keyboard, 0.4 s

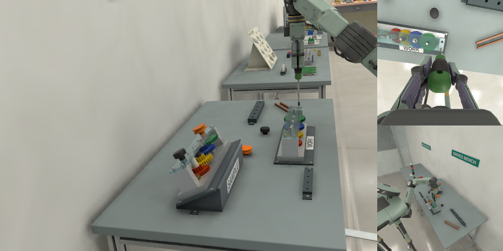R 382 292 1477, 0 100 0, 17 0 99, 33. Base. Camera 568, -4 32 95, 99 11 0

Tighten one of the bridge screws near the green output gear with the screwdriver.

> d4 s3 q49 x32
